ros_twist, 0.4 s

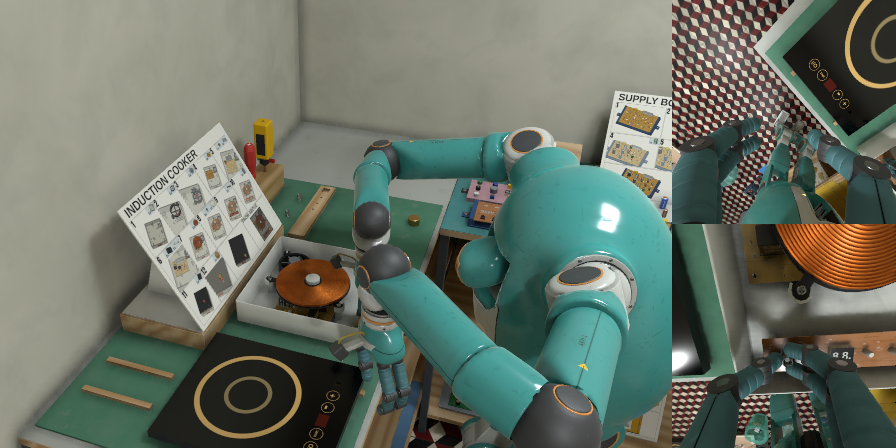R 366 -32 66, 0 0 -100, -25 -97 0, 1, tips 0 -10 145, 12 8 146, -12 9 146. L 345 293 199, 0 -1 -100, 50 -87 1, 51, tips 0 35 145, 12 -33 146, -12 -34 146. Base. Camera 366 1004 976, 5 -83 -55, -100 -7 1

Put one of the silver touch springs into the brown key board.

right_twist: {linear: {x: 0.000, y: 0.000, z: 0.000}, angular: {x: 0.00, y: 0.00, z: 0.00}}
right_gripper: {position: 0.019}
right_thumb: {thumb_x: 0.000, thumb_y: -0.019, thumb_z: 0.001}
right_index: {index_x: 0.000, index_y: 0.015, index_z: 0.001}
right_middle: {middle_x: 0.000, middle_y: 0.016, middle_z: 0.002}
left_twist: {linear: {x: 0.000, y: 0.000, z: 0.000}, angular: {x: 0.00, y: 0.00, z: 0.00}}
left_gripper: {position: 0.051}
left_thumb: {thumb_x: 0.000, thumb_y: 0.000, thumb_z: 0.000}
left_index: {index_x: 0.000, index_y: 0.000, index_z: 0.000}
left_middle: {middle_x: 0.000, middle_y: 0.000, middle_z: 0.000}
cmd_vel: {linear: {x: 0.000, y: 0.000}, angular: {z: 0.000}}
